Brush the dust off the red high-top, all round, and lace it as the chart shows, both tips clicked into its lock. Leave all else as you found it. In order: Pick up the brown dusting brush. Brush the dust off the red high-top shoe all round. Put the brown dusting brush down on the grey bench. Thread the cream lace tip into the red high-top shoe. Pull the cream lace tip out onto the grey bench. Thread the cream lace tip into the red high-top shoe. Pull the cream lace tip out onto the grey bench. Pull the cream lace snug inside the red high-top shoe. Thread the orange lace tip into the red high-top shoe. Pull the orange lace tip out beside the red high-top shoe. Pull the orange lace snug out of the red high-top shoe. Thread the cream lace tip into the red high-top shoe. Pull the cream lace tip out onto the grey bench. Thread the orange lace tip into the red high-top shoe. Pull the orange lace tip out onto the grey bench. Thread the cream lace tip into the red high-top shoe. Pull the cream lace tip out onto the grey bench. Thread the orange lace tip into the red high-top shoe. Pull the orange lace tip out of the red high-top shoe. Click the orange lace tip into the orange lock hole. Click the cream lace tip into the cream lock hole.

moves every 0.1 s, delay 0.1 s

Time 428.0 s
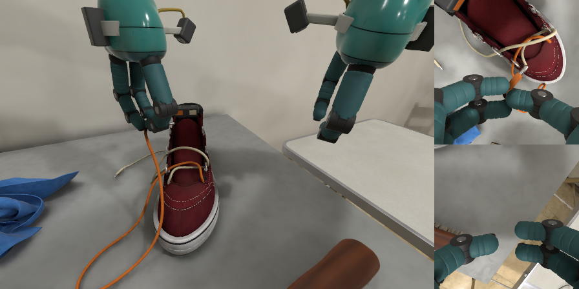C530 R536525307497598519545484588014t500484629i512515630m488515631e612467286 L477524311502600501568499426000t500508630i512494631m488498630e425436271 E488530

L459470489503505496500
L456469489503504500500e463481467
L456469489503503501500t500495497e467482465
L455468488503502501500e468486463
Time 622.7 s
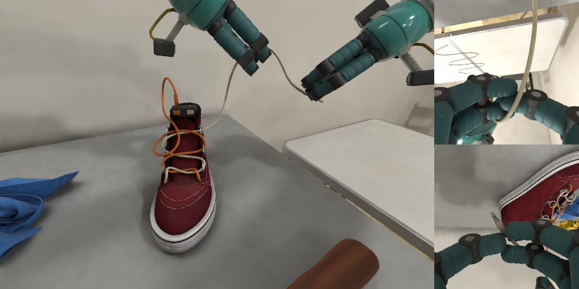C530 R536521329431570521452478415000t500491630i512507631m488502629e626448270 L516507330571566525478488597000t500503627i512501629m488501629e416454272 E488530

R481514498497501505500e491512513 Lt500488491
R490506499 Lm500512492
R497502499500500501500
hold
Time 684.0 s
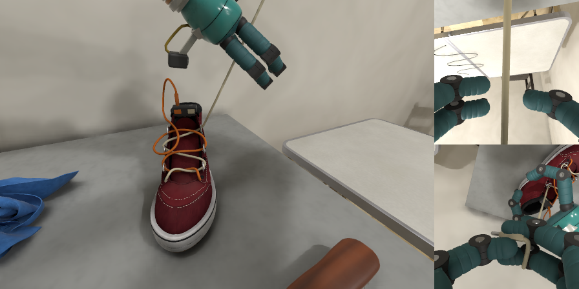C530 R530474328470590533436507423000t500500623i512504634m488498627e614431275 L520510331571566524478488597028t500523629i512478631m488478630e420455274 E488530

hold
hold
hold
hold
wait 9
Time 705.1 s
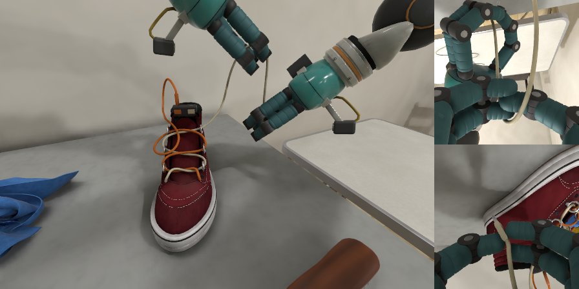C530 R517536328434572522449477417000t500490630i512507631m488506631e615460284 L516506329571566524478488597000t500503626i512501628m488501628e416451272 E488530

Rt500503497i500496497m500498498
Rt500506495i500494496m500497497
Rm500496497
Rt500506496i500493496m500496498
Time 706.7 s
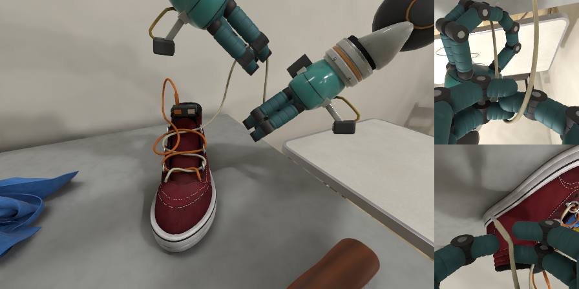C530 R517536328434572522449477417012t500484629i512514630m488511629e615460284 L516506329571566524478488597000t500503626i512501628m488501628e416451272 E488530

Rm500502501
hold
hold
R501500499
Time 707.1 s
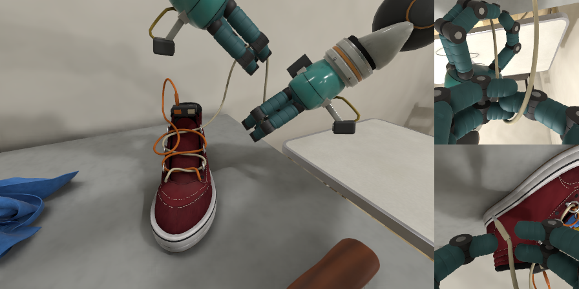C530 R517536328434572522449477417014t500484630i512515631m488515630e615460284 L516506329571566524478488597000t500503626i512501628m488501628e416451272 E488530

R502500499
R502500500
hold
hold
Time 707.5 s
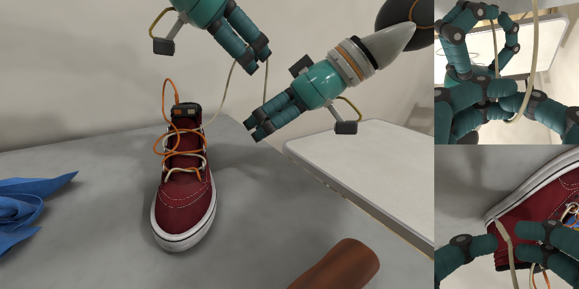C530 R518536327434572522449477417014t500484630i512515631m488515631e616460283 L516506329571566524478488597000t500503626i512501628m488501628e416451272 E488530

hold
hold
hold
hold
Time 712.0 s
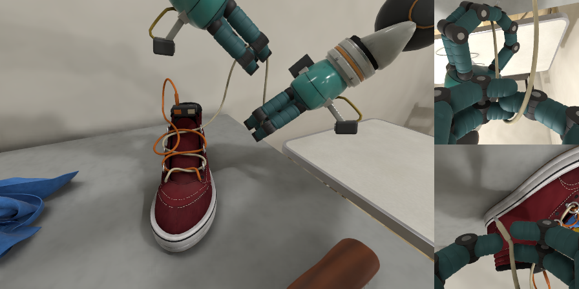C530 R518536327434572522449477417006t500488630i512511631m488511631e616460283 L516506329571566524478488597000t500503626i512501628m488501628e416451272 E488530

Rt500504500i500495500m500495500
Rt500500499i500499499m500500499
Rt500502498i500498498m500499499
Rt500507495i500494496m500495497
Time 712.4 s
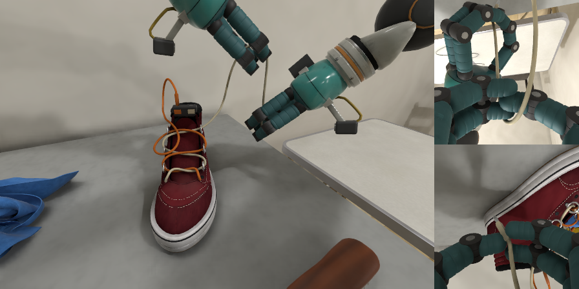C530 R518536327434572522449477417000t500491630i512507631m488505630e616460283 L516506329571566524478488597000t500503626i512501628m488501628e416451272 E488530

Rt500508495i500492496m500494497
Ri500493497
hold
hold
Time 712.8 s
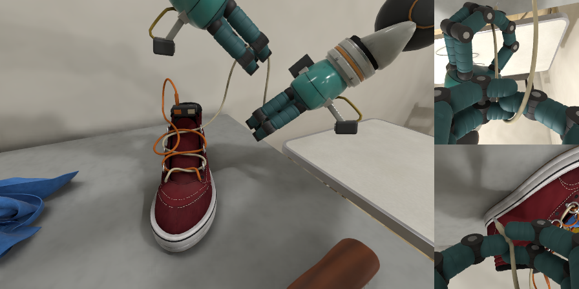C530 R518536327434572522449477417000t500493628i512507630m488502628e616460283 L516506329571566524478488597000t500503626i512501628m488501628e416451272 E488530

hold
hold
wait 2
R504497501498501498500t500508496i500492496m500496498
R508493501495502495500t500513491i500487492m500492495
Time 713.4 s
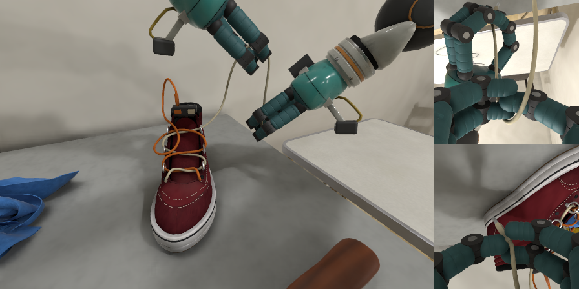C530 R518536327434572521448477417000t500493628i512507630m488502628e616460283 L516506329571566524478488597000t500503626i512501628m488501628e416451272 E488530

R512488502492503491500t500514489i500485491m500490494e497484501
R516486502489503488500t500514489e495481502
R514488502490503489500t500514490
R509491501493502492500i500485491
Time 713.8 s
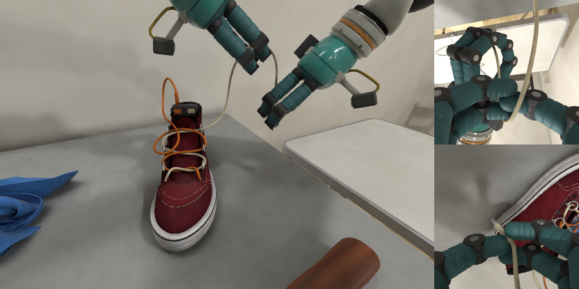C530 R523531328443581515443475422000t500495627i512506630m488500627e615454283 L516506329571566524478488597000t500503626i512501628m488501628e416451272 E488530

R505496500
hold
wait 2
Lt500493498i500506499m500506499
Lt500516517i500479518m500479518
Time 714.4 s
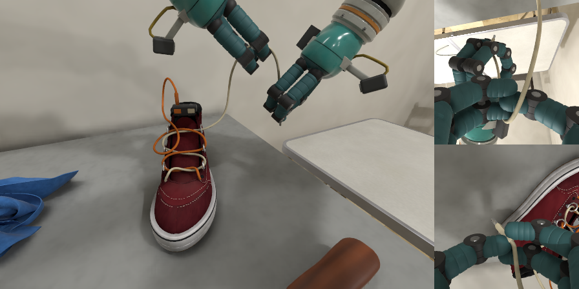C530 R526529328449586511440474425000t500495627i512507630m488500627e614452284 L516506329571566524478488597000t500503626i512501628m488501628e416451272 E488530

Lt500549523i500447522m500447522
Lt500564516i500432514m500432514
Lt500549504
Lt500527496i500472495m500472495
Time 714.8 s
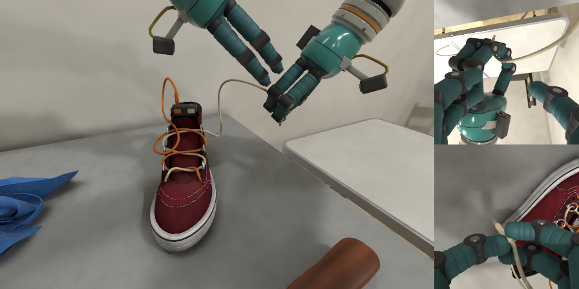C530 R526529328449586511440474424000t500495627i512507630m488500627e614452284 L516506329571566524478488597072t500544650i512455652m488455652e416451272 E488530

Lt500514496i500488496m500488496
hold
Lt500503499
Lt500502499
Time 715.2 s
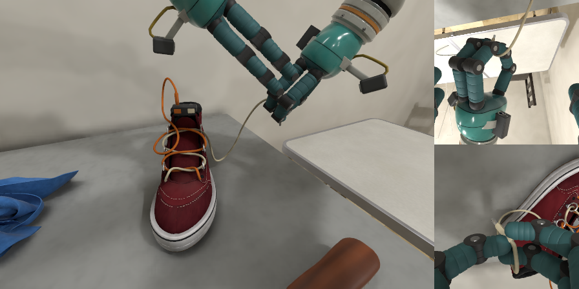C530 R526529328449586511440474424000t500496627i512507630m488499627e614452284 L516506329571566524478488597126t500573646i512427647m488427647e416451272 E488530

hold
hold
hold
hold
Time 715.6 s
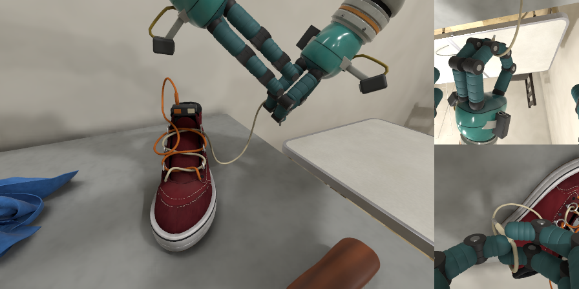C530 R526529328449586511440474424000t500496627i512507630m488499627e614452284 L516506329571566524478488597126t500575645i512427647m488427647e416451272 E488530

hold
hold
hold
hold
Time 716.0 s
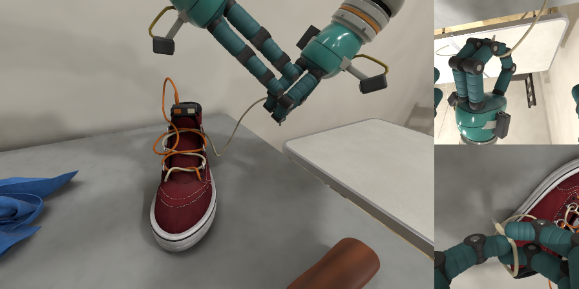C530 R526529328449586511440474424000t500496627i512507630m488499627e614452284 L516506329571566524478488597126t500575645i512427647m488427647e416451272 E488530

hold
hold
hold
hold
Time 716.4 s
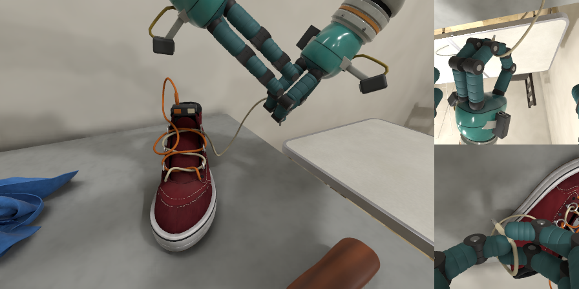C530 R526529328449586511440474424000t500496627i512507630m488499627e614452284 L516506329571566524478488597126t500575645i512427647m488427647e416451272 E488530

hold
hold
hold
hold
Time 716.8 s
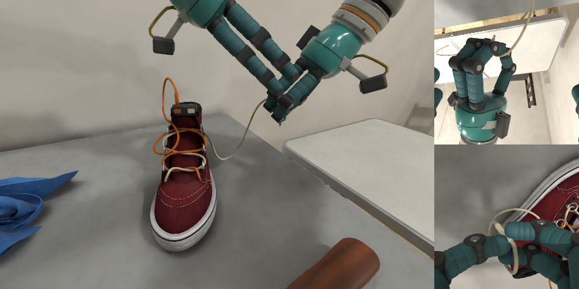C530 R526529328449586511440474424000t500496627i512507630m488499627e614452284 L516506329571566524478488597126t500575645i512427647m488427647e416451272 E488530

hold
hold
hold
hold
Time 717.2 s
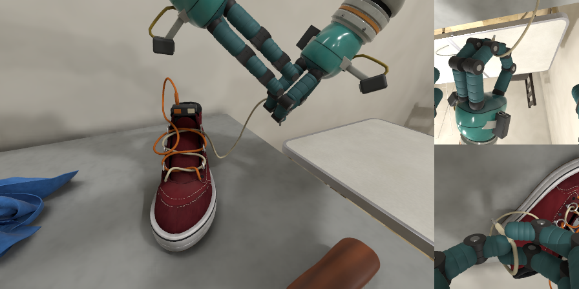C530 R526529328449586511440474424000t500496627i512507630m488499627e614452284 L516506329571566524478488597126t500575645i512427647m488427647e416451272 E488530

L498497500500499504500t500498500i500501500m500501500
L495495499499500510500t500489500i500510500m500510500
L493491497498500516500t500488500i500512500m500512500e518467499
L490489496498500520500t500489500i500511500m500511500e522462497
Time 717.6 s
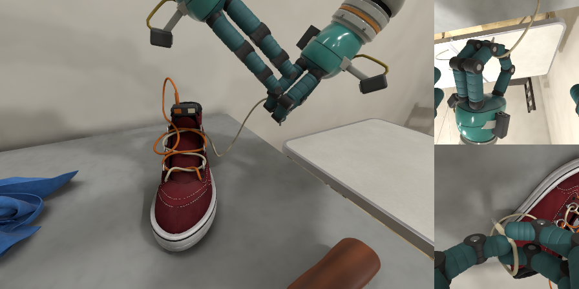C530 R526529328449586511440474424000t500496627i512507630m488499627e614452283 L515505329566571524478487597124t500571646i512430647m488430647e418447272 E488530

L482483495498500519500t500492499i500510499m500510499e513465493
L473483493498500515500t500494500i500510500m500511500e499474490
L462481492499500508500t500495500i500511500m500511500e480482485
R498498501500502500500 L455478490t500494500i500512499m500512499e466487480
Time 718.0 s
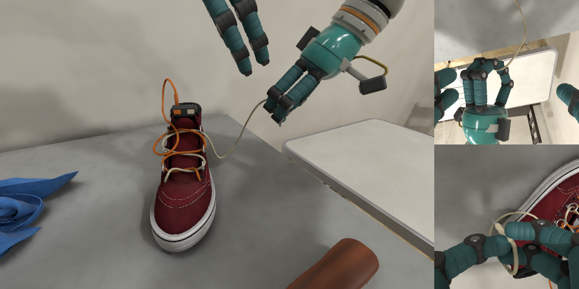C530 R526529328449586511440474425000t500496627i512507630m488499627e614452284 L509500327548585522481485597099t500559645i512443647m488443647e422434269 E488530

R492494503498507502500 L452478489t500493500i500511496m500511495e462491477
R485490505496514505500 L453481490499499499500t500492500i500510492m500510492e463495476
R477483510495523509500 L458490492500496496500t500491499e463501475
R471481511493529512500 L462504493500492492500t500491496e462509476
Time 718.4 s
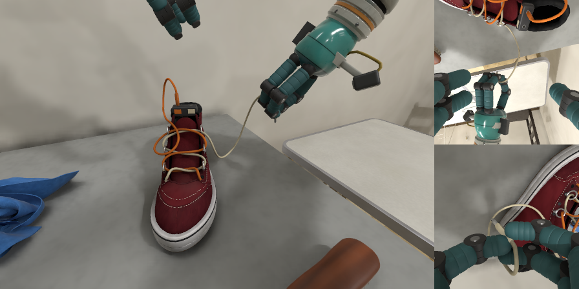C530 R523527329448584514433470432000t500496627i512507630m488499627e613451284 L488490323545587522481485597074t500551646i512459643m488460642e407429259 E488530

R467478512491531514500 L465516495499488486500t500491492e461517475
R466478512490531515500e485498510 L466527496499484481500t500498501i500503499m500503499
R465478511492527515500e487507510 L470530497499483480500t500502502i500500499m500500499
R466487506494519511500 L477527497498486483500t500498498i500501500m500501500
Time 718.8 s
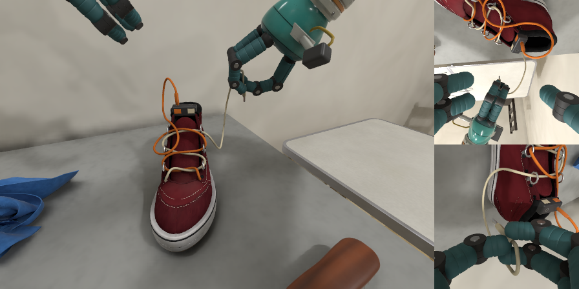C530 R509518335442576529419450470000t500496627i512507630m488499627e607448288 L472496321556577531463490592061t500541641i512462639m488462639e391435248 E488530

R467492503496512507500 L485517499499491489500t500491497i500504500m500504500
R468496501 L493507500500496495500t500497495i500499501m500499501
R472501498 L498502500i500498500
R480505498 Lm500497500
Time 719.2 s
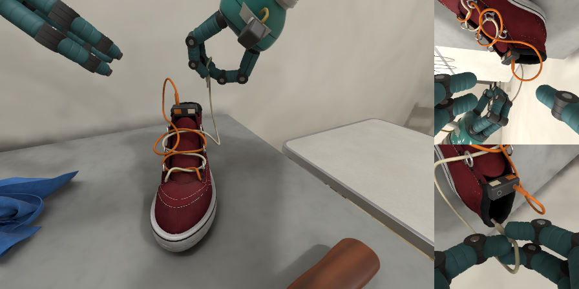C530 R495514337440572535421440490000t500496627i512507630m488499627e598452294 L465504320564567538449500586055t500537640i512465639m488465638e383444242 E488530

R488508499
R495510499500500501500
R499510500
R500508500
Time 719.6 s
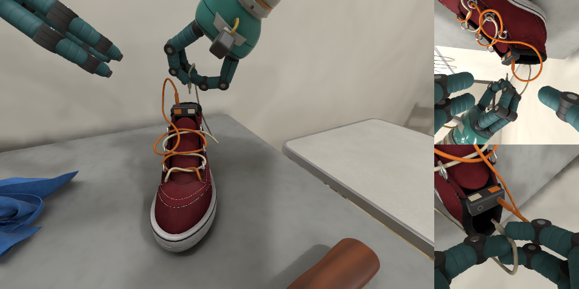C530 R489517336440572536421439490000t500496627i512507630m488499627e593455296 L465504320564567538449500586060t500539638i512462638m488462639e382444242 E488530

R500506500
hold
hold
hold
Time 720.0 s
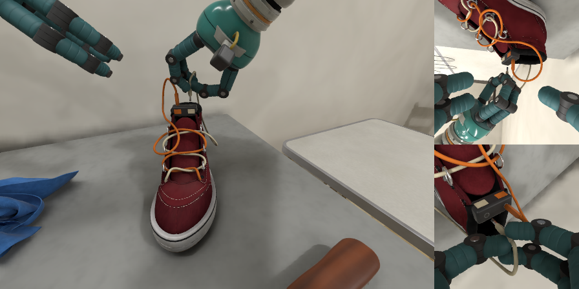C530 R489519336440572535421439490000t500496627i512507630m488499627e593457297 L465504320564567538449500586060t500539638i512462638m488462639e382444242 E488530

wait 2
R500501500
R501502500
R501503500
R501503500
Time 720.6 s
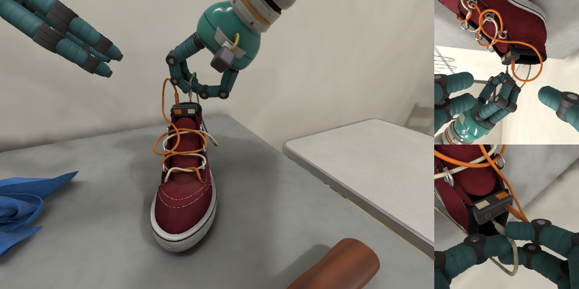C530 R489520336440572536421439490000t500496627i512507630m488499627e593457297 L465504320564567538449500586060t500539638i512462638m488462639e382444242 E488530

R500503499
R500504499
R500504500
R501505501
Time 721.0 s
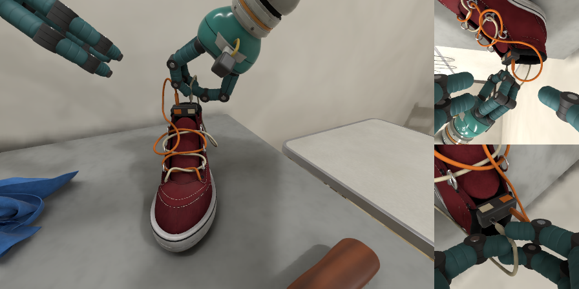C530 R489521336440571536421439489000t500496627i512507630m488499627e594458297 L465504320564567538449500586060t500539638i512462638m488462639e382444242 E488530

R501505500
R501505500
hold
hold
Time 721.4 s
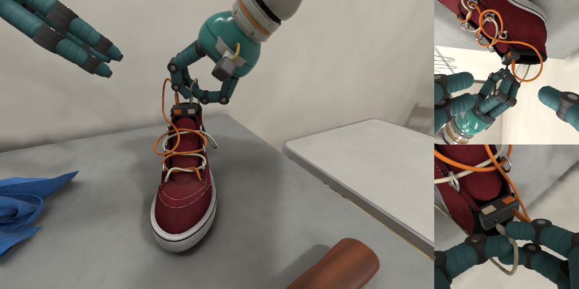C530 R489522336440571536422439489000t500497627i512507631m488499627e594459297 L465504320564567538449500586060t500539638i512462638m488462639e383444242 E488530

hold
R501504500
R501506500
R501507500
R502507500
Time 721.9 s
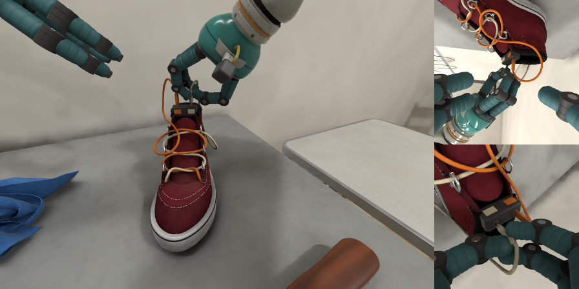C530 R489523336439571536422439489000t500497626i512507631m488499627e594459297 L465504320564567538449500586060t500539638i512462638m488462639e382444242 E488530

hold
R502506500
hold
hold
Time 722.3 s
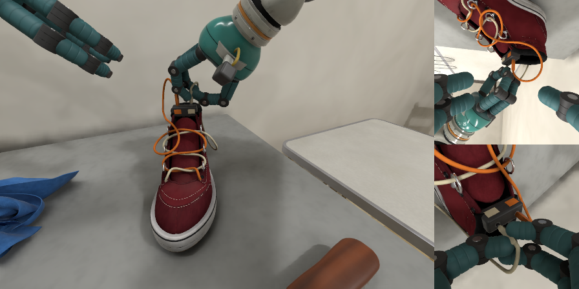C530 R489523336439571536422439489000t500498626i512508631m488499627e594459297 L465504320564567538449500586060t500539638i512462638m488462639e383444242 E488530

R502507500
R502509500
hold
hold
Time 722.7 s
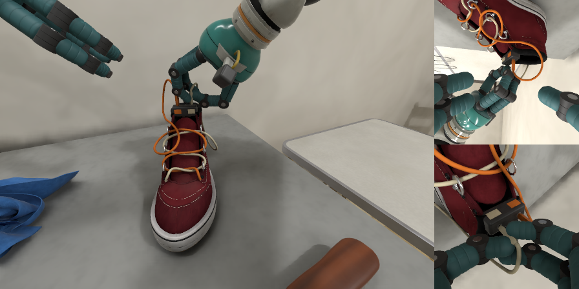C530 R489524336439571535422439489000t500498625i512508631m488499627e594460297 L465504320564567538449500586060t500539638i512462638m488462639e383444242 E488530

hold
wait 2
R502502500
R501500500
R500499500
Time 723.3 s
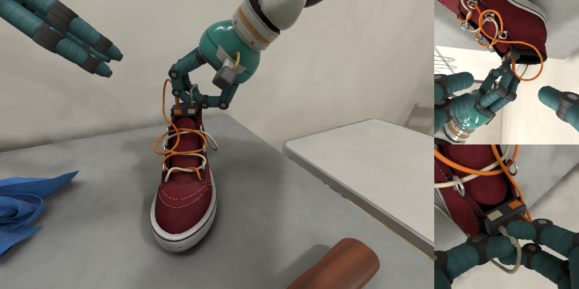C530 R489524336439571535422439489000t500498626i512508632m488499627e594460297 L465504320564567538449500586060t500539638i512462638m488462639e383444242 E488530

R500497500
hold
hold
hold
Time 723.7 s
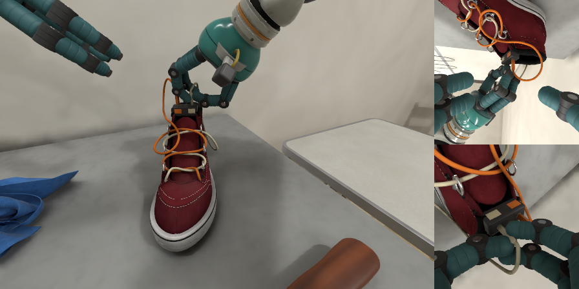C530 R489524336440572535421439490000t500498626i512508632m488499627e593460297 L465504320564567538449500586060t500539638i512462638m488462639e382444242 E488530

Rt500509493i500485490m500494496
Rt500501498i500493494m500502500
Rt500491502i500503498m500512503
Rt500488503i500507498m500514503
